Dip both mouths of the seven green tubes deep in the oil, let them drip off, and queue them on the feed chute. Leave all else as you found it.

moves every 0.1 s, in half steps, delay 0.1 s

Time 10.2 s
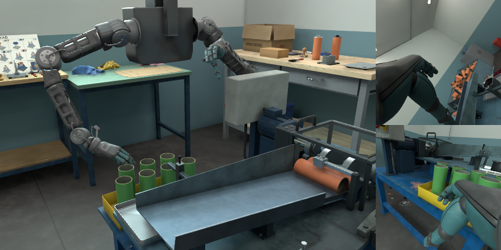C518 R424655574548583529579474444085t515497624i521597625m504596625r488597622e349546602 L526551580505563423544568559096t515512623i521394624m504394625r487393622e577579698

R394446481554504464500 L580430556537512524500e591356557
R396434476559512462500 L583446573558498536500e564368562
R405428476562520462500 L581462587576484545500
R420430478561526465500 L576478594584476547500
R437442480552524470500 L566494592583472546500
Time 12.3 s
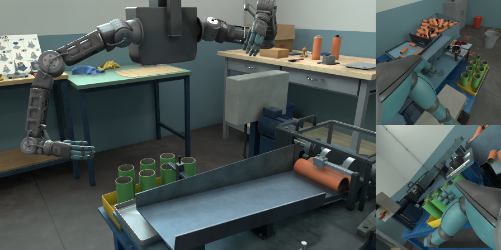C518 R395629557585517550551493414085t515497624i521597625m504596625r488597622e356549593 L564539605459591506503495600096t515512623i521394624m504394625r487393622e609534704

B559502481
B565502479
B569503478
B571505476
B571507476
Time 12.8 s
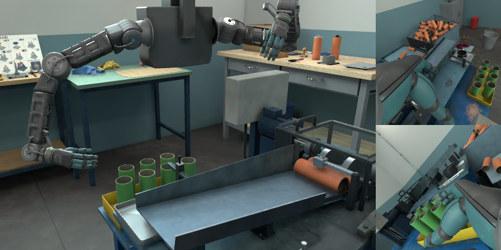C518 R405629534589517543545493411085t515497624i521597625m504596625r488597622e369549574 L578539569460591509510495599096t515512623i521394624m504394625r487393622e630534665

B570507477
B568508478
B563509479
B558509481
B551508483
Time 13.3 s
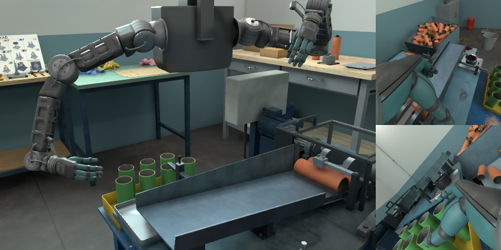C518 R415629513592517536538492408085t515497624i521597625m504596625r488597622e380549558 L590539536461591512517495598096t515512623i521394624m504394625r487393622e647534632

B543508486
B533507489
B524505492
B514503495
hold
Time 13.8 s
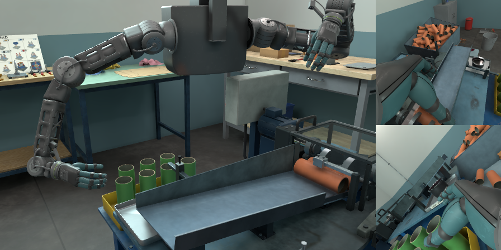C518 R422629501593517533534493406085t515497624i521597625m504596625r488597622e390549546 L597539517461591513522495597096t515512623i521394624m504394625r487393622e660534606

hold
hold
hold
hold
hold
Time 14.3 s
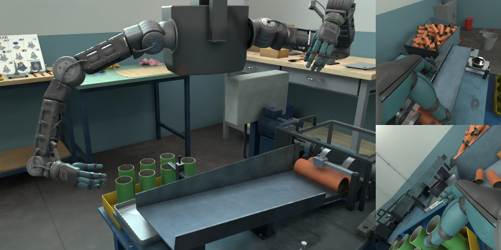C518 R422629502593517533534493406085t515497624i521597625m504596625r488597622e390549546 L597539517461591513522495598096t515512623i521394624m504394625r487393622e660534606

hold
R505530497501498502500
R513562494504496503500
R523586493504494504500
R525592492505494506500
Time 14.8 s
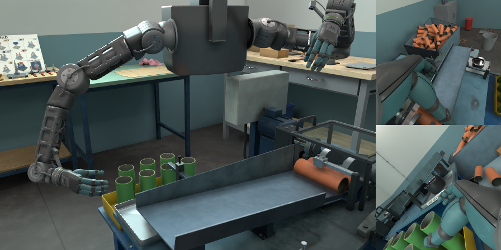C518 R423637501592517534536495407085t515497624i521597625m504596625r488597622e393556546 L597539517461591513522495597096t515512623i521394624m504394625r487393622e660534606

R521578492505494506500
R514556493505494506500
R507530496504496507500
hold
hold
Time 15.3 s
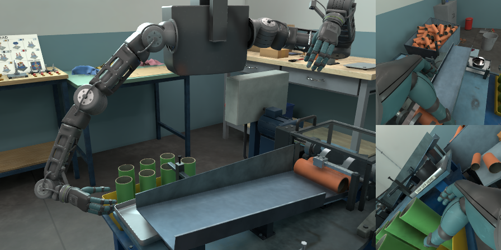C518 R427653500590521539540500408085t515497624i521597625m504596625r488597622e407574542 L597539517461591513522495597096t515512623i521394624m504394625r487393622e660534606

hold
R519512502497502499500t500506500i500493500m500495500r500495500
R540526505
R553530512i500494500m500495500r500495500
R552524514t500503500m500499500r500497500
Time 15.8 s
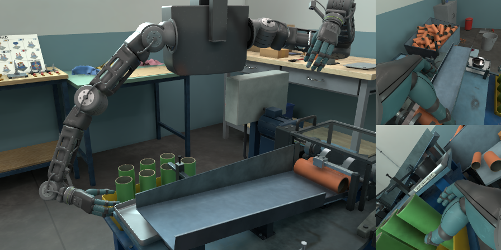C518 R432656501590521538539499408074t515502624i521591625m504592625r488592622e408575543 L597539517461591513522495598096t515512623i521394624m504394625r487393622e660534606

R540516513t500507501i500495501m500497500
R528510511t500501500i500499500m500498500
R516504505
Ri500502500
R501500502
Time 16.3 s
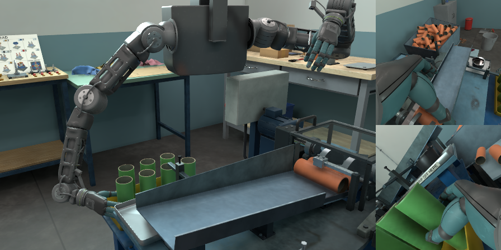C518 R440659503590521538539499408069t515505624i521588625m504589625r488590622e407575545 L597539517461591513522495597096t515512623i521394624m504394625r487393622e660534606

hold
Rt500506500i500494500m500494500r500494500
Rt500512500i500488500m500488500r500488500
Rt500512500i500489500m500488500r500488500
Rt500504500i500499500m500499500r500494500
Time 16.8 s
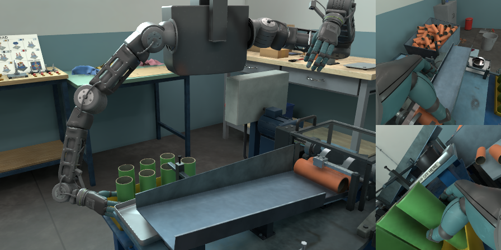C518 R440659503590521538539499408056t515510624i521581626m504581626r488581622e407575546 L597539517461591513522495597096t515512623i521394624m504394625r487393622e660534606

Rt500509500i500499500m500501500r499500500
Rt500515498i500496499m500500499r500499500
R500496500m500498499
R499474498t499515498i499491499m500494499
R499446498
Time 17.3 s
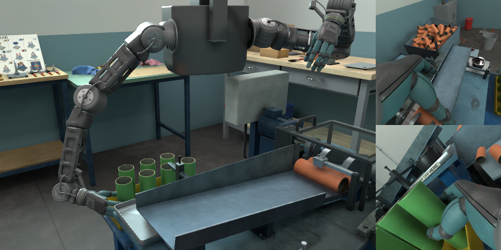C518 R441657503590521538539499408054t516513624i521582625m504583625r488582622e404573546 L597539517461591513522495597096t515512623i521394624m504394625r487393622e660534606

R496412496498502501500
R497390490498504501500
R504380478496508502500
R513382460496512504500
R522390442492516506500
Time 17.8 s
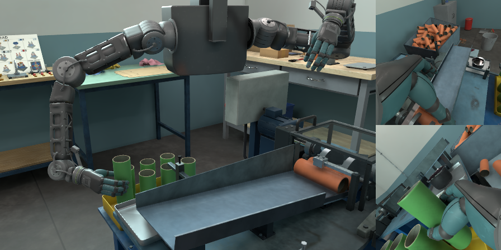C518 R441630499591524533535498406054t515513624i521581625m504582625r488582622e388542543 L597539517461591513522495597096t515512623i521394624m504394625r487393622e660534606

R527400428490522507500
R533406423493528508500
R540410424496534509500
R551414428498538505500
R560422432503540501500
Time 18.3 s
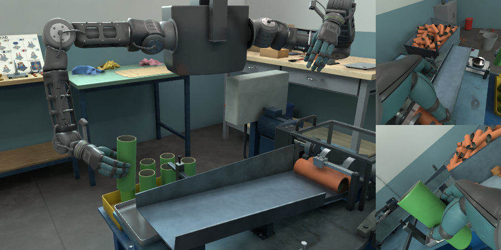C518 R450609481594533512514495401054t515513624i521581625m504582625r488582622e391516529 L597539517461591513522495598096t515512623i521394624m504394625r487393622e660534606

R574442434506538495500
R584466436505536488500
R579486443502528486500
R564500454500518487500
R548506462499512489500
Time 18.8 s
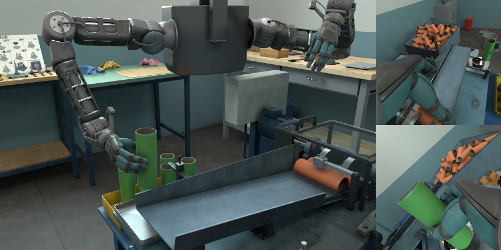C518 R469598465596526486485500401054t515513624i521581625m504582625r488582622e392512528 L597539517461591513522495597096t515512623i521394624m504394625r487393622e660534606

R537508471498510492500
R521504483
R506502495
R499500498500500500500
R498500501
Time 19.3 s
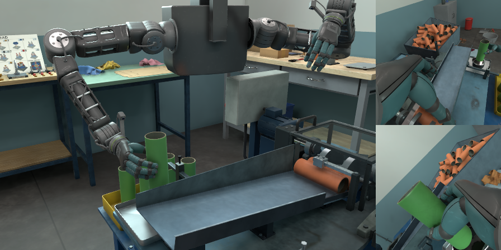C518 R475598460596521480480500402054t515513624i521581625m504582625r488582622e389526533 L597539517461591513522495597096t515512623i521394624m504394625r487393622e660534606

R500504500
R504522498
R504542496499500503500
R505556497
R502560499
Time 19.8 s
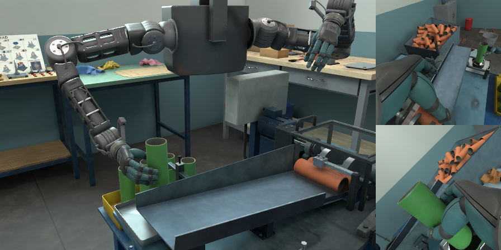C518 R476606459596522480480499402054t515513624i521581625m504582625r488582622e389536537 L597539517461591513522495597096t515512623i521394624m504394625r487393622e660534606

R500554500
R500544500
R500536500
R500530500
R501520502
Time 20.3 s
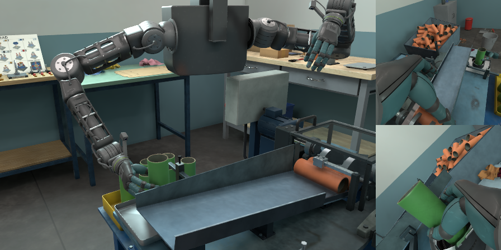C518 R476616459596522480480499402054t515513624i521581625m504582625r488582622e391547540 L597539517461591513522495598096t515512623i521394624m504394625r487393622e660534606

R500502500
R499474498
R496450497
R496434497
R497426499
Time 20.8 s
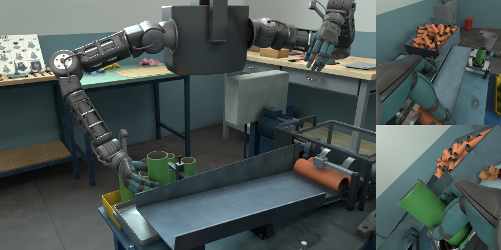C518 R476611459595522480480499402054t515513624i520581625m504582625r488582622e390544539 L597539517461591513522495597096t515512623i521394624m504394625r487393622e660534606

R500432500
R502444499
R502468499
hold
hold
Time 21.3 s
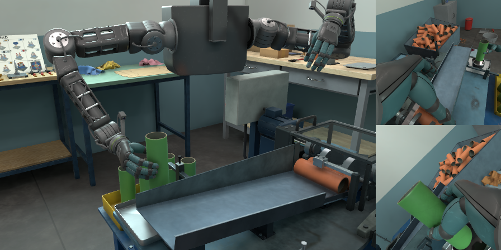C518 R476598459596522480480499402054t515513624i520581625m504582625r488582622e389526533 L597539517461591513522495598096t515512623i521394624m504394625r487393622e660534606

hold
hold
hold
hold
R500500500496500502500
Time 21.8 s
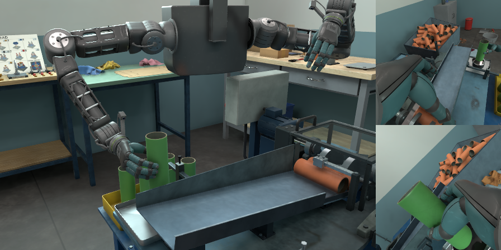C518 R476598459596522480480499402054t515513624i520581625m504582625r488582622e389526533 L597539517461591513522495598096t515512623i521394624m504394625r487393622e660534606

R500498500484500517500
R501496502469498536500
R504494503450496556500
R504494504436494570500
R507496505427492577500
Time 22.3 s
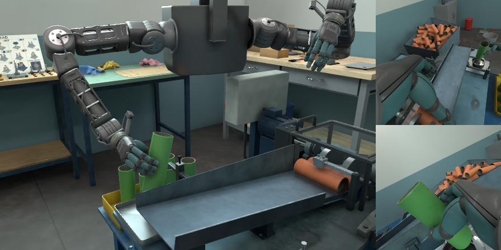C518 R476598459584547471490462408054t515513624i520581625m504582625r488582622e389522532 L597539517461591513522495597096t515512623i521394624m504394625r487393622e660534606

R508500507423492579500
R508502507421492580500t499515499i501492500r500497499
R506504508420492578500
R505504506419492576500
R504508504419492576500
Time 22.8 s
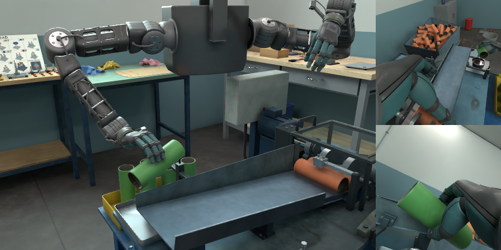C518 R476599459546560435539420455054t515512625i521580626m504581625r488581621e389527534 L597539517461591513522495597096t515512623i521394624m504394625r487393622e660534606

R504508504417492575500
R503510505416492573500
R502510504415492571500
R500510500415494571500
R499510498416494569500
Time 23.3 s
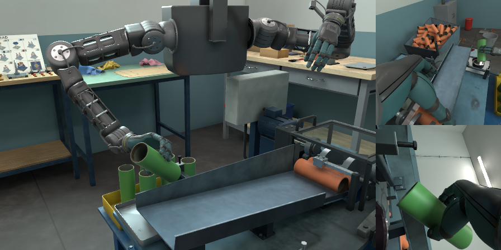C518 R476600459524524406583445508054t515512625i522580626m504581625r488581621e389536537 L597539517461591513522495597096t515512623i521394624m504394625r487393622e660534606

R496510497419492563500
R496508497436494550500
R498504496453496537500
R499502498476498519500
hold
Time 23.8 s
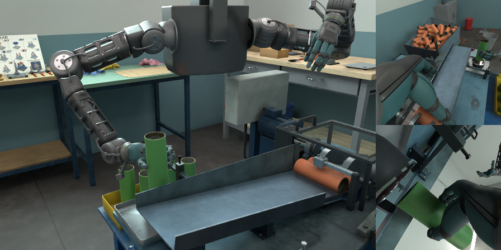C518 R475600458528479406596500528054t515512625i522580626m504581625r488581621e390545540 L597539517461591513522495597096t515512623i521394624m504394625r487393622e660534606

R500500500500500500500
hold
R501502502
R503520505504500500500
R504542507508500498500
